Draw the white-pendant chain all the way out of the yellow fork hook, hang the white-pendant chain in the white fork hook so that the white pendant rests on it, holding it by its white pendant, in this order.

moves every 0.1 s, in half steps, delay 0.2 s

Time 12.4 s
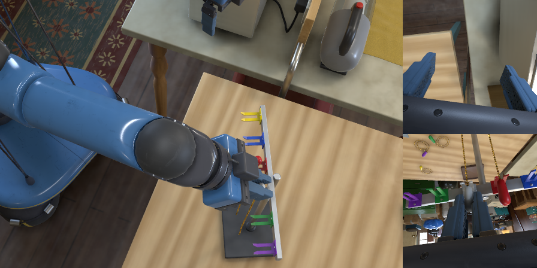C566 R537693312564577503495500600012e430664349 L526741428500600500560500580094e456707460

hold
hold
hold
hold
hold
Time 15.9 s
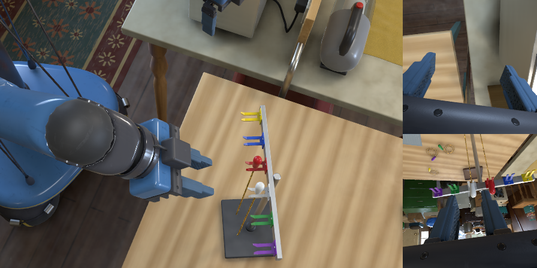C566 R513679311564577503495500600033e419678348 L526741428500600500560500580094e456707460

hold
hold
hold
hold
hold
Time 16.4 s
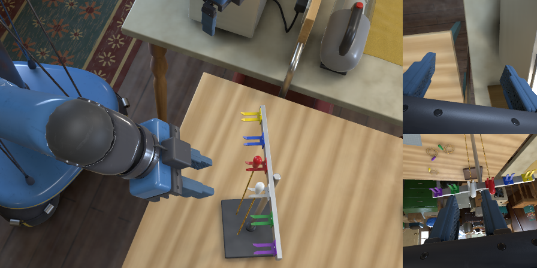C566 R513679311564577503495500600033e419678348 L526741428500600500560500580094e456707460

done
